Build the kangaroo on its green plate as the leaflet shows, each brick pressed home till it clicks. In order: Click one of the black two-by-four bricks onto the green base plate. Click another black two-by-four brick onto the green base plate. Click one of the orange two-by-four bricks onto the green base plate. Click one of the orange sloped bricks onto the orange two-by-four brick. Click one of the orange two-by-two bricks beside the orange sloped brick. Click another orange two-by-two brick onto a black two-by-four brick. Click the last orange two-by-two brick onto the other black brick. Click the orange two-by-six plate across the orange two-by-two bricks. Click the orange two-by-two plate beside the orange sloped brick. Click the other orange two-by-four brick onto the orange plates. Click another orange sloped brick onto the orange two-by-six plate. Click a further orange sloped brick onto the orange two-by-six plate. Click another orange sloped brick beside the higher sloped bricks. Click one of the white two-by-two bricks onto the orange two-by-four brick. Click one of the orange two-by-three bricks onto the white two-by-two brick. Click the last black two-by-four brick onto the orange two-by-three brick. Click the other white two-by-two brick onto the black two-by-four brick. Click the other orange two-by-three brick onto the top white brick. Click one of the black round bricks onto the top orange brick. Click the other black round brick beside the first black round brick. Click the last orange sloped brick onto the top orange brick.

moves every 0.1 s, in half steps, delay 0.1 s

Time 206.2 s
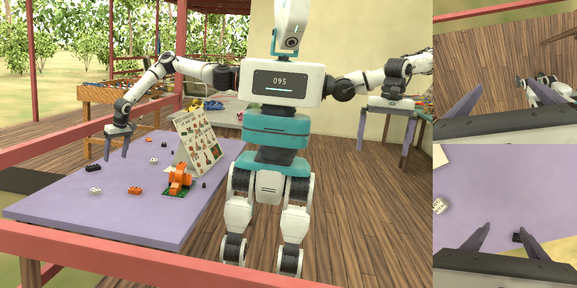C515 R390641661483597516432500426084e447526683 L638578532500600500403500525128e692504583

B512500500
hold
hold
hold
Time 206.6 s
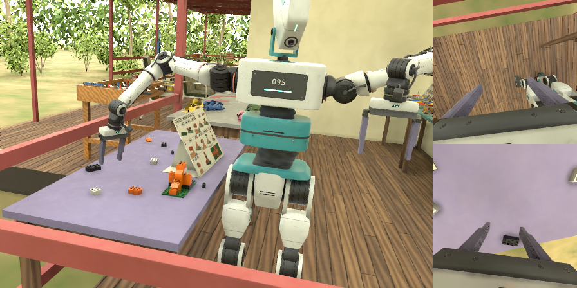C515 R388641654483597516432500427084e446526676 L636577525500600500403500525128e691504576

hold
hold
hold
R484496506
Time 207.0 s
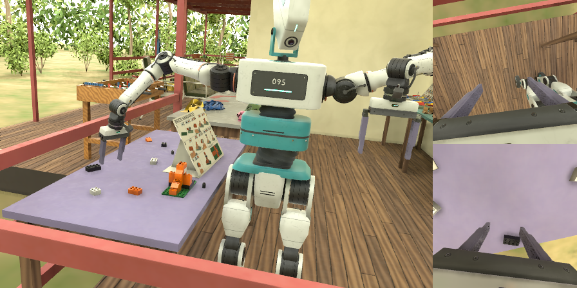C515 R388641654483597516432500426084e446526676 L636578525500600500403500525128e691504576

R464494512
R441492520
R425492527500502500500
R420504530
